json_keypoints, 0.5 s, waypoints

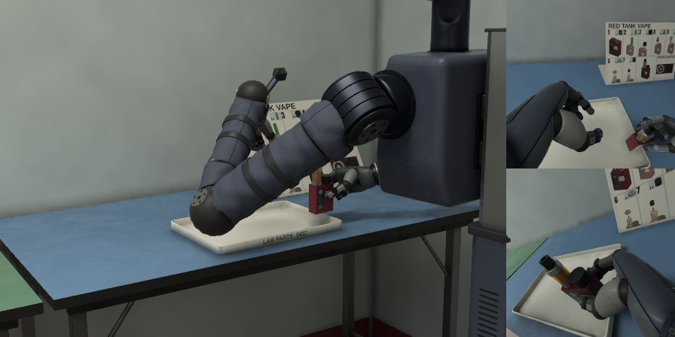R 493 -96 87, 8 90 -42, 100 -9 0, 23, tips 15 27 124, 24 64 126, 7 66 125, -10 42 56, -22 42 51. L 522 57 220, 1 -63 -78, -100 -2 -1, 15, tips 15 -25 124, 15 -67 126, 6 -43 74, -10 -40 66, -22 -39 60. Base. Camera -810 1141 532, 77 -60 -21, -62 -79 -2
{"right": {"points": [483.6, -204.1, 138.1, 472.1, -93.8, 87.6, 514.8, -97.8, 87.4], "thumb": [14.6, 27.1, 124.3], "index": [24.4, 64.4, 125.7], "middle": [6.6, 65.7, 124.7], "ring": [-10.0, 42.2, 56.0], "little": [-21.8, 42.0, 50.8]}, "left": {"points": [520.8, 132.5, 313.4, 504.9, 57.1, 219.8, 539.9, 57.6, 220.0], "thumb": [15.0, -25.3, 124.2], "index": [15.2, -67.2, 125.6], "middle": [6.3, -43.4, 74.2], "ring": [-9.9, -40.4, 65.8], "little": [-21.6, -39.1, 59.6]}, "base": [0.0, 0.0, 0.000]}

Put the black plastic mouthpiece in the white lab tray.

{"right": {"points": [494.4, -117.4, 141.8, 504.4, -8.4, 90.7, 531.8, -14.5, 90.6], "thumb": [19.7, 58.2, 112.2], "index": [21.5, 47.0, 119.5], "middle": [5.8, 52.6, 119.6], "ring": [-10.1, 42.4, 55.8], "little": [-21.1, 41.2, 51.3]}, "left": {"points": [520.3, 133.3, 313.6, 504.4, 57.8, 220.1, 539.5, 58.3, 220.3], "thumb": [15.3, -26.0, 125.0], "index": [15.0, -67.7, 125.6], "middle": [6.2, -43.7, 73.9], "ring": [-9.9, -40.5, 65.9], "little": [-21.4, -39.1, 59.7]}}
